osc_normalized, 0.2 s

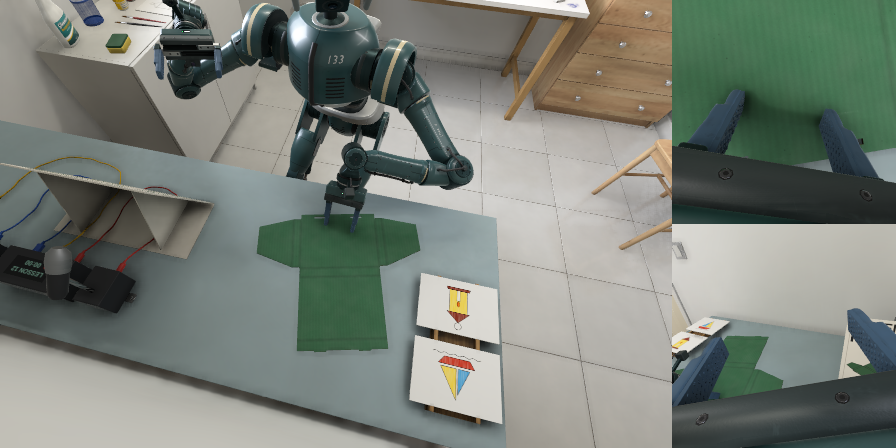R 411 -162 376, 78 62 -7, 63 -77 12, 110. L 428 226 18, 55 8 -83, 15 -99 0, 70. Base. Camera 838 395 790, -46 -20 -87, -43 90 2

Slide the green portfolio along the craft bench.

[0.000, 0.000, 0.000, 0.000, 0.000, 0.000, -1.00, 0.001, 0.000, -0.002, 0.000, 0.000, 0.000, -0.27, 0.000, 0.000, 0.000]
